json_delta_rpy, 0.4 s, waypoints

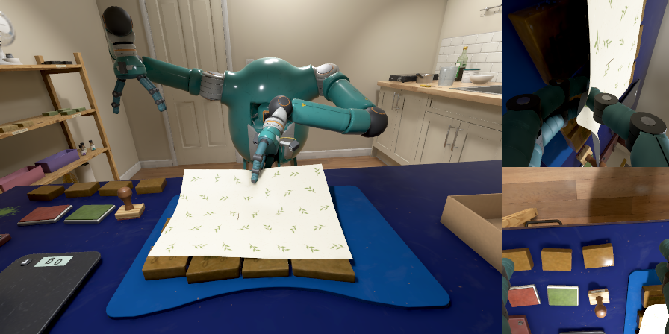R 368 -426 1078, 0 0 -100, 0 100 0, 126, tips 0 -75 146, 12 74 147, -12 74 147. L 580 -69 914, 71 -35 -60, 60 -14 79, 0, tips 0 5 147, 12 -4 147, -12 -6 148. Camera 1128 -59 1179, -92 -4 -39, -1 100 -6

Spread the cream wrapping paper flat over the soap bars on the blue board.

{"right": {"position": {"x": 0.0, "y": -0.1, "z": 0.0}}, "left": {"position": {"x": 11.2, "y": 2.4, "z": 2.2}, "rotation": {"roll": 0.0, "pitch": 0.0, "yaw": 1.0}, "thumb": {"thumb_x": 0.0, "thumb_y": -10.1, "thumb_z": -4.5}, "index": {"index_x": 0.0, "index_y": 6.3, "index_z": -2.7}, "middle": {"middle_x": 0.0, "middle_y": 7.9, "middle_z": -3.5}}}
